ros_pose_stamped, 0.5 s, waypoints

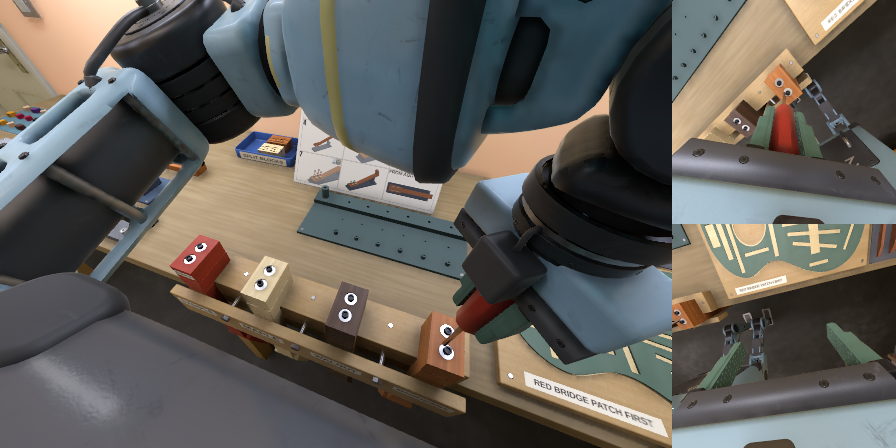R 291 -365 302, 0 0 -100, 0 -100 0, 110. L 321 -69 219, 0 1 -100, -82 -58 0, 26. Base. Head 20 48. Camera 188 27 447, 63 23 -74, 34 -94 0
right_pose: {position: {x: 0.2911, y: -0.3652, z: 0.3020}, orientation: {x: 1.000, y: 0.000, z: 0.001, w: 0.000}}
right_gripper: {position: 0.1100}
left_pose: {position: {x: 0.3214, y: -0.0692, z: 0.2187}, orientation: {x: -0.887, y: 0.461, z: 0.002, w: 0.003}}
left_gripper: {position: 0.0262}
base: {forward: 0.0000, left: 0.0000, turn_left: 0.000}
head: {pan: 0.350, tilt: 0.839}

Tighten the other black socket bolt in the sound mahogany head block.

right_pose: {position: {x: 0.2911, y: -0.3652, z: 0.3023}, orientation: {x: 1.000, y: 0.000, z: 0.001, w: 0.000}}
left_pose: {position: {x: 0.3204, y: -0.0707, z: 0.2190}, orientation: {x: -1.000, y: -0.027, z: 0.000, w: 0.006}}
left_gripper: {position: 0.0000}
base: {forward: 0.0000, left: -0.0002, turn_left: 0.000}
head: {pan: 0.349, tilt: 0.839}
